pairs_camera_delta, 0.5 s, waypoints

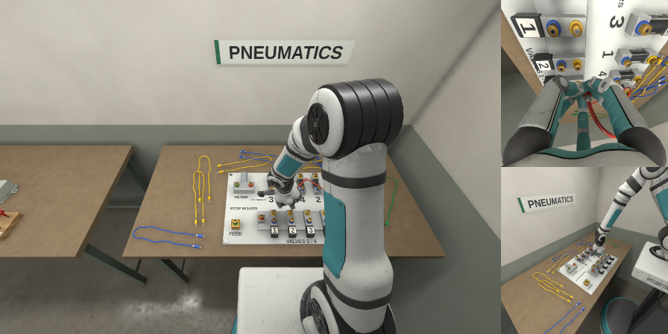R 166 148 896, 27 49 83, 76 -64 14, 7, tips 0 -6 140, 9 -2 145, 10 10 144, -11 10 143, -9 -3 145. Base. Camera 933, 0 -64 -77

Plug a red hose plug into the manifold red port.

position x=-106 y=+29 z=-1 rotation rx=+4.5 ry=+5.2 rz=+4.1 grip=+7 thumb thumb_x=+0 thumb_y=+15 thumb_z=-12 index index_x=-35 index_y=+7 index_z=-34 middle middle_x=-23 middle_y=-26 middle_z=-30 ring ring_x=+24 ring_y=-18 ring_z=-23 little little_x=+35 little_y=+7 little_z=-32
